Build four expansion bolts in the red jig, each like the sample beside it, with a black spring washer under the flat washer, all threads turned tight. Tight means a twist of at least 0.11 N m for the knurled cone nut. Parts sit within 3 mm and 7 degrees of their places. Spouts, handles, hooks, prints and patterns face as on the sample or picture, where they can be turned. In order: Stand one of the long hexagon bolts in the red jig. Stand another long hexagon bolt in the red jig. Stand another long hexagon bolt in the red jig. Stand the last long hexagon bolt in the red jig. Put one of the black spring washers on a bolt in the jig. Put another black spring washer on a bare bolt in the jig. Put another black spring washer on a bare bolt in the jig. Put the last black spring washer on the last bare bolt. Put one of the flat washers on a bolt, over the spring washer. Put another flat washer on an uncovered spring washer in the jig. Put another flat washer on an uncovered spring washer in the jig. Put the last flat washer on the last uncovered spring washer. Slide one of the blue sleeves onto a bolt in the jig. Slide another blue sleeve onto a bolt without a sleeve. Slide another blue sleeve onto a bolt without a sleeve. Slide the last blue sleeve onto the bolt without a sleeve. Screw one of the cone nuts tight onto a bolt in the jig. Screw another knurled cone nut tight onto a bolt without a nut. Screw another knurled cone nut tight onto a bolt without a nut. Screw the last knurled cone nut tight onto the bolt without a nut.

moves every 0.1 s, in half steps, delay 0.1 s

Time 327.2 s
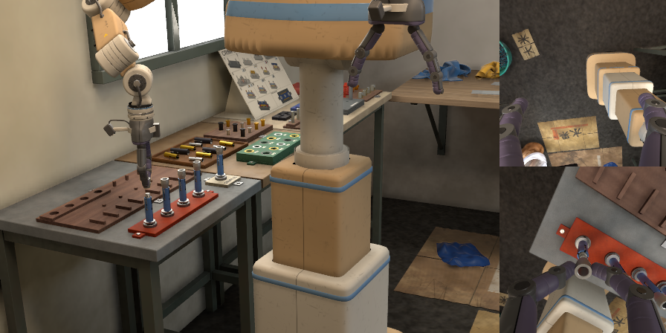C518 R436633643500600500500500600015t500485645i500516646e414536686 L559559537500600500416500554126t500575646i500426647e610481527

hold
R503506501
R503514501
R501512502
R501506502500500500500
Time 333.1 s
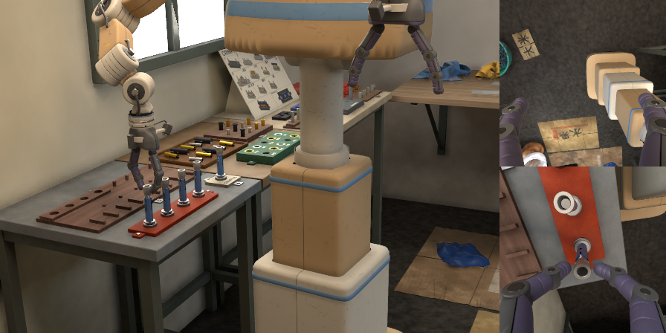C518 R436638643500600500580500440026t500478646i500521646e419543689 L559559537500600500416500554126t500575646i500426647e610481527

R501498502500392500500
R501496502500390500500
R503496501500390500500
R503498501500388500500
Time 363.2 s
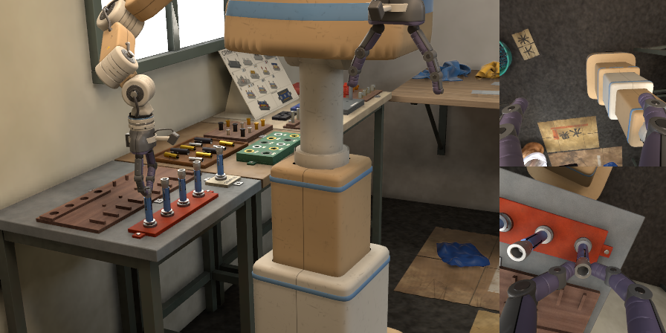C518 R436639644500600500471500404013t500485645i500515646e422546691 L559559537500600500416500554126t500575646i500426647e610481527

R501496502500574500500
R501496502500570500500
R501496502500544500500
hold
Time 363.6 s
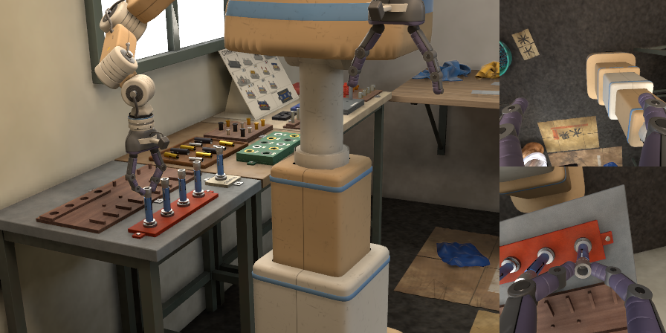C518 R436639644500600500425500434013t500485645i500515646e423547692 L559559537500600500416500554126t500575646i500426647e610481527

hold
R503496501500522500500
R503496501500540500500
R503496501500528500500
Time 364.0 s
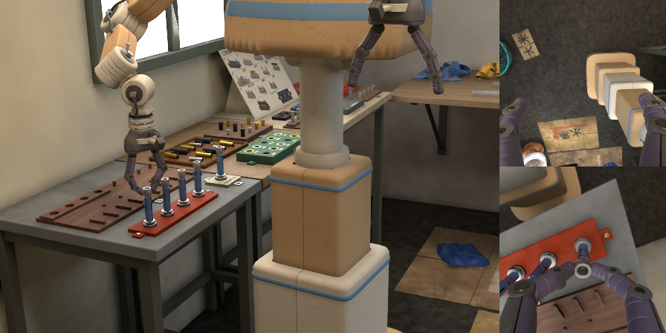C518 R436639644501600500418501443013t500485645i500515646e423548692 L559559537500600500416500554126t500575646i500426647e610481527

R503496501500510500500
hold
hold
R501498502500488500500
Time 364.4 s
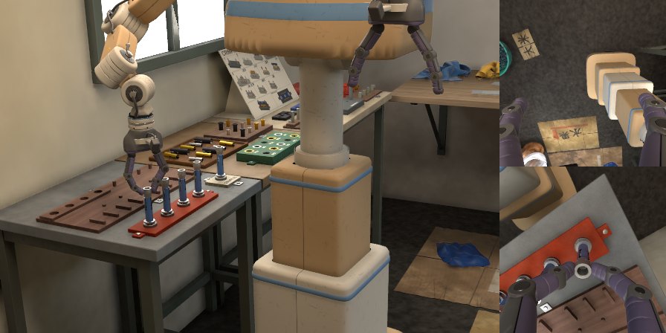C518 R436639644501600500411501454013t500485645i500515646e424548692 L559559537500600500416500554126t500575646i500426647e610481527

R501498502500476500500
R501498502500470500500
R501498502500472500500
R501498502498482501500
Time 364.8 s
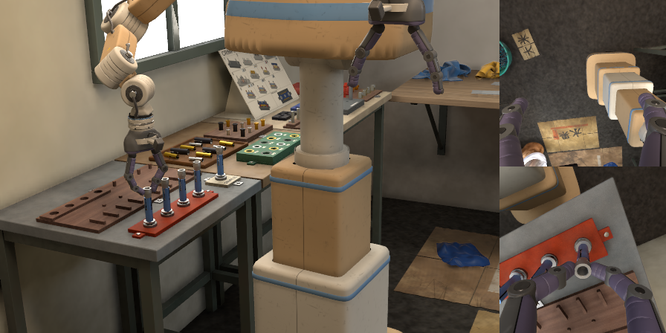C518 R436639644501600500419501441013t500485645i500515646e423548692 L560559537500600500416500554126t500575646i500426647e610481527

hold
hold
Rt500517492i500475488
Rt500506498i500491497
Rt500499500i500501500
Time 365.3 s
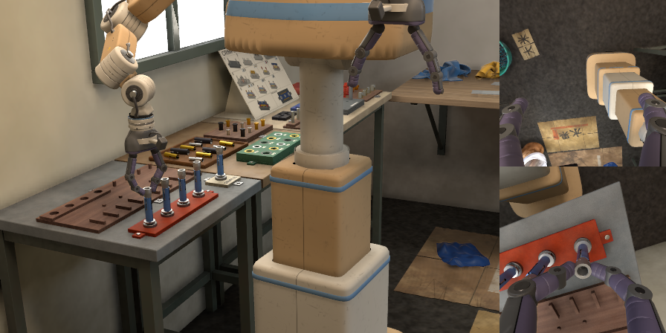C518 R436639644500600500424500435015t500484645i500515646e423547692 L560559537500600500416500554126t500575646i500426647e610481527

Rt500497500i500503500
Rt500495500i500504500
Rt500485500i500515500
R503498501i500513500
Rt500492500
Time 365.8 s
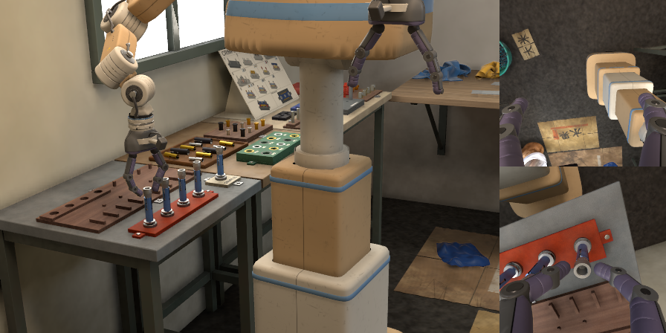C518 R436639644500600500424500435034t500474646i500524646e423547692 L559559537500600500416500554126t500575646i500426647e610481527

hold
hold
R501496502
R501486502
R501470502
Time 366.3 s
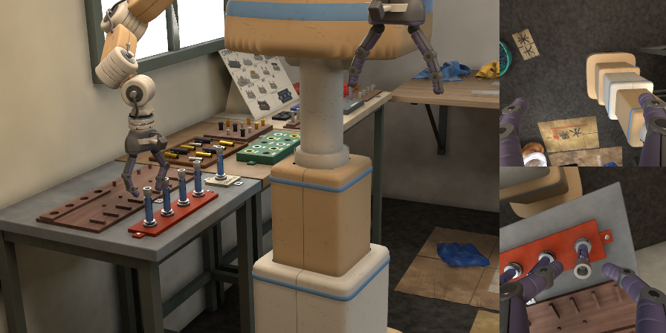C518 R436639644500600500424500435045t500469646i500531646e423547692 L560559537500600500416500554126t500575646i500426647e610481527

R496454505e478472493
R487444509e470458495
R462450522e473446512
R437462538502500499500
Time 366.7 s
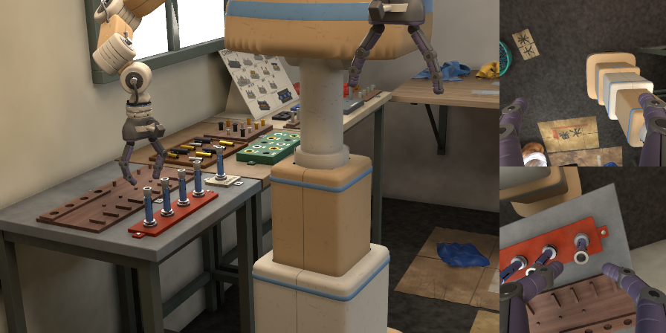C518 R435630644500600499424500435045t500469646i500531646e419541692 L560559537500600500416500554126t500575646i500426647e610481527

R423470543
R423478543
R436482536
R448484530
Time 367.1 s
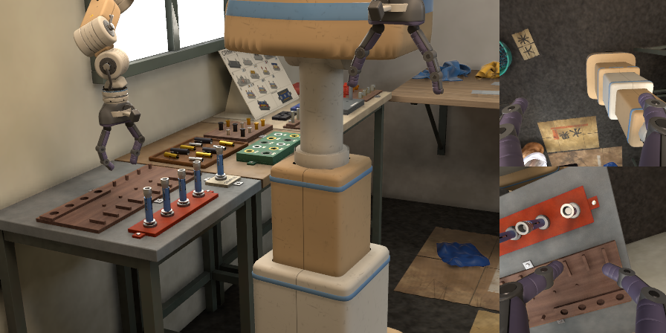C518 R419624653501600500424501435045t500469646i500531646e415528699 L559559537500600500416500554126t500575646i500426647e610481527

R464488521
R476490515
R490494507
hold
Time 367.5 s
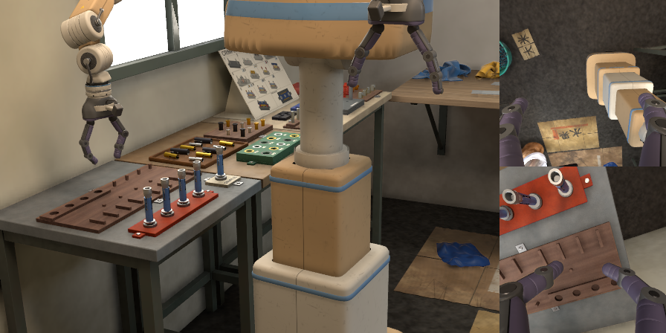C518 R410622657501600500424501435045t500469646i500531646e414522702 L559559537500600500416500554126t500575646i500426647e610481527

hold
hold
hold
hold
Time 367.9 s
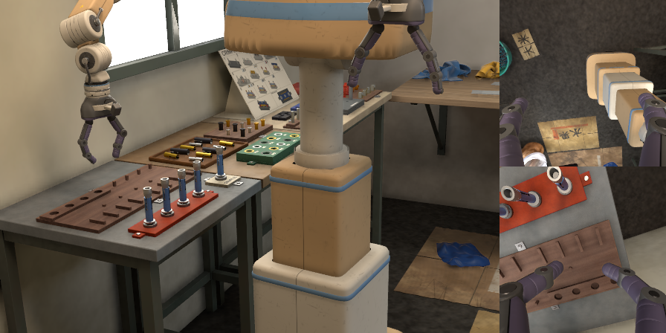C518 R410622658501600500424501435045t500469646i500531646e414521702 L559559537500600500416500554126t500575646i500426647e610481527

hold
hold
hold
hold
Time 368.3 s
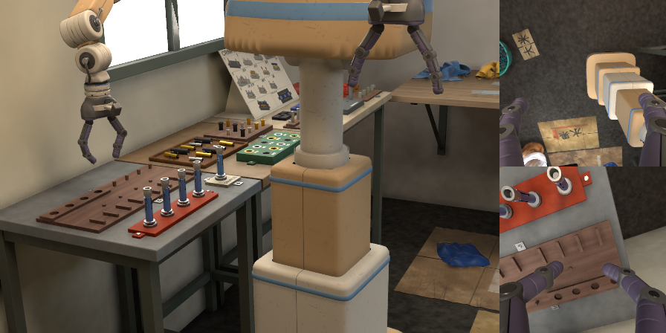C518 R410622658501600500424501435045t500469646i500531646e414522702 L559559537500600500416500554126t500575646i500426647e610481527

done
